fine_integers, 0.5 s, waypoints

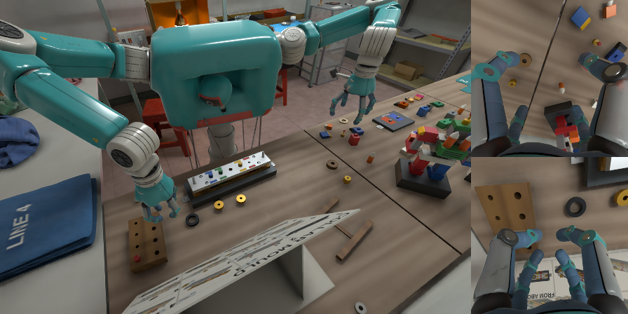R 454 -248 112, 0 1 -100, 69 72 0, 28, tips 0 -21 123, 21 0 123, 0 20 123, -20 0 123. L 309 379 185, -1 0 -100, -96 28 1, 94, tips 0 54 123, 54 0 123, 0 -54 123, -54 0 123. Base. Camera 803 -151 576, -71 19 -68, 29 96 -3
45393,-24766,11177,-11700,-29099,-110,2802,0,-2117,12303,2051,0,12322,0,2025,12329,-2022,0,12305,30944,37916,18466,18777,-25048,-67,9437,0,5384,12317,5394,0,12335,0,-5393,12287,-5382,0,12312,0,0,0

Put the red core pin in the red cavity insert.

51652,-33240,8800,-11698,-29085,-99,2772,0,-2093,12260,2087,0,12335,0,2061,12341,-2057,0,12317,30948,37920,18475,18781,-25053,-69,9397,0,5380,12320,5385,0,12343,0,-5358,12290,-5347,0,12314,0,0,4
